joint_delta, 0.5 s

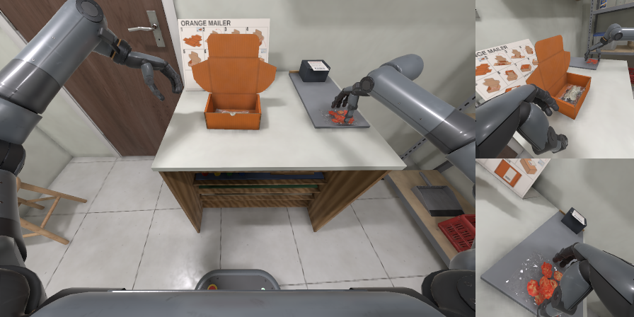R joints 49 71 -39 84 69 -62 22, 692 -419 844, -1 0 -100, 100 1 -1, 84, tips 17 -1 124, 28 99 125, 6 100 125, -17 100 121. L joints 66 63 -37 77 112 -81 -2, 640 224 955, -30 -35 -89, -77 63 1, 48, tips 16 -14 123, 26 -79 125, 6 -79 125, -15 -79 121. Torso joints 476. Base. Head 0 50. Camera 127 0 1226, 64 0 -77, 0 -100 0

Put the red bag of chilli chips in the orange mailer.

R478494497497491528495464t500521500i498479500m500494500r502479500 L502497498496498499500501t500500500i500499499m500500499r500500500 B500500500 E499500
